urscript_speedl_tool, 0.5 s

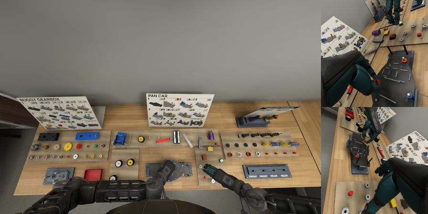R 313 778 -133, -1 100 1, -82 -1 57, 96, tips 15 -12 123, 21 106 124, 4 106 125, -13 107 122. L 51 806 -93, 0 100 1, -68 1 -73, 4, tips 15 -32 124, 16 -57 126, 7 -45 62, -11 -43 56. Base. Head 0 69. Camera 887, 0 93 36, 100 0 0

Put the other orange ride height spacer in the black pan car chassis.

speedl(in_tool([0.000, 0.000, 0.000, 0.00, 0.00, 0.00]), a=5) # right
rq_move(0) # right
set_thumb([0.000, 0.000, 0.000]) # right
set_index([0.000, 0.000, 0.000]) # right
set_middle([0.000, 0.000, 0.000]) # right
set_ring([0.000, 0.000, 0.000]) # right
speedl(in_tool([0.110, -0.126, 0.010, -0.01, -0.01, -0.07]), a=5) # left
rq_move(255) # left
set_thumb([0.000, 0.000, 0.000]) # left
set_index([0.000, 0.000, 0.000]) # left
set_middle([0.000, 0.000, 0.000]) # left
set_ring([0.000, 0.000, 0.000]) # left
set_base([0.000, 0.000, 0.000])
set_head([0.00, 0.00])
